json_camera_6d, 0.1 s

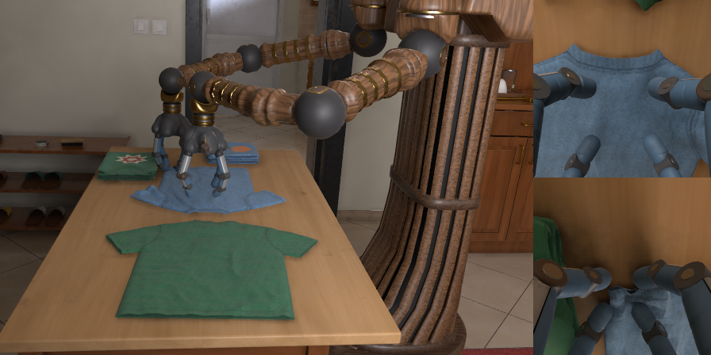R -316 -43 1803, -5 94 32, 74 25 -62, 39, tips 0 -30 179, 30 0 179, 0 29 179, -30 0 179. L -180 26 1509, -5 94 33, -59 24 -77, 80, tips 0 50 179, 50 1 179, 0 -50 178, -49 0 179. Base. Camera 584, 5 -94 -33
{"right": {"position": [-0.316, -0.043, 1.803], "rotation": [0.667, -0.211, 0.715, 0.744, 0.250, -0.620], "gripper": 0.039, "thumb": [0.000, -0.030, 0.179], "index": [0.030, 0.000, 0.179], "middle": [0.000, 0.029, 0.179], "ring": [-0.030, 0.000, 0.179]}, "left": {"position": [-0.180, 0.026, 1.509], "rotation": [0.806, 0.235, -0.543, -0.589, 0.236, -0.773], "gripper": 0.080, "thumb": [0.000, 0.050, 0.179], "index": [0.050, 0.001, 0.179], "middle": [0.000, -0.050, 0.178], "ring": [-0.049, 0.000, 0.179]}, "base": [0.000, 0.000, 0.000]}

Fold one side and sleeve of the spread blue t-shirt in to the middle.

{"right": {"position": [-0.316, -0.045, 1.802], "rotation": [0.667, -0.211, 0.715, 0.744, 0.251, -0.620], "gripper": 0.040, "thumb": [0.000, -0.030, 0.179], "index": [0.030, 0.000, 0.179], "middle": [0.001, 0.030, 0.179], "ring": [-0.030, 0.000, 0.179]}, "left": {"position": [-0.178, 0.025, 1.509], "rotation": [0.809, 0.234, -0.539, -0.585, 0.237, -0.776], "gripper": 0.078, "thumb": [0.000, 0.047, 0.179], "index": [0.048, 0.000, 0.179], "middle": [0.000, -0.048, 0.179], "ring": [-0.046, 0.000, 0.179]}, "base": [0.000, 0.000, 0.000]}
